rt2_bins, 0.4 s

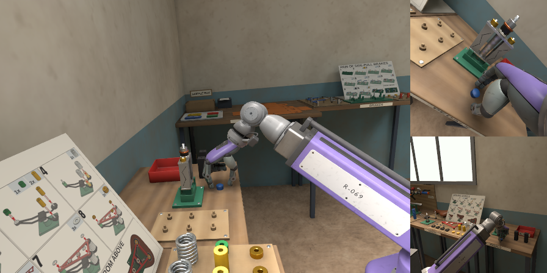R 454 -328 839, 1 0 -100, 96 -29 1, 41, tips 7 17 122, 21 72 123, 4 76 128, -8 31 79, -18 32 71. Base. Camera 632 365 1181, -20 -94 -26, -97 23 -9

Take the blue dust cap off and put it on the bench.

0 123 129 157 128 128 128 147 134 130 128 130 131 129 130 130 123 128 128 128 128 128 128 128 128 128
